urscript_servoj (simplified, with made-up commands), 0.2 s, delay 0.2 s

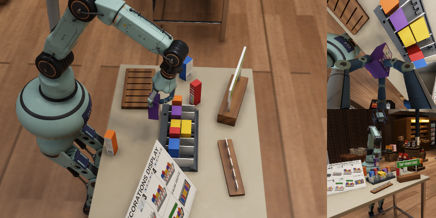R joints 18 20 90 -2 79 47, 409 -152 229, -29 2 -96, 40 -91 -14, 41, tips 0 -36 146, 12 7 145, -31 19 146. Torso joints 281. Base. Camera 537 -1206 1389, -7 65 -75, 100 7 -2
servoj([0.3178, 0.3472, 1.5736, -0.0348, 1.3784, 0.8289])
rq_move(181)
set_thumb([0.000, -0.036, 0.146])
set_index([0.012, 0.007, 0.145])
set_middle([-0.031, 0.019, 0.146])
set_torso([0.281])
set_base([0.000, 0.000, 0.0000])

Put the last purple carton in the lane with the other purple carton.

servoj([0.2006, 0.6071, 1.1189, -0.0175, 1.5789, 0.9027])
rq_move(207)
set_thumb([0.000, -0.026, 0.144])
set_index([0.005, 0.003, 0.142])
set_middle([-0.020, 0.009, 0.142])
